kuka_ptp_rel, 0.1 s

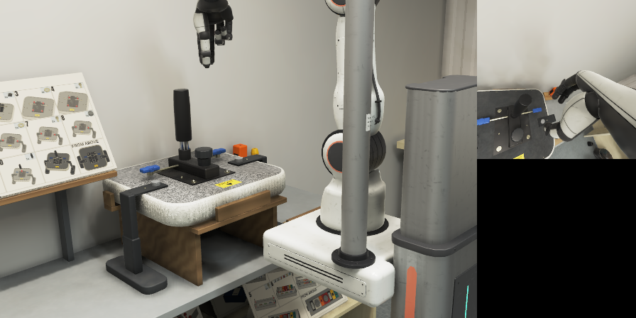R joints -9 -4 88 -53 85 28, 589 -1 591, 1 0 -100, 77 -64 1, 67, tips 22 22 177, 34 110 178, 9 110 178, -14 57 94, -30 55 85. Torso joints 542. Base. Camera -692 1026 748, 72 -64 -27, -67 -74 -3

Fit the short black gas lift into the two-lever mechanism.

PTP_REL {A1 0.34, A2 -0.63, A3 0.19, A4 0.08, A5 0.31, A6 -0.65}
GRIP(67.1)
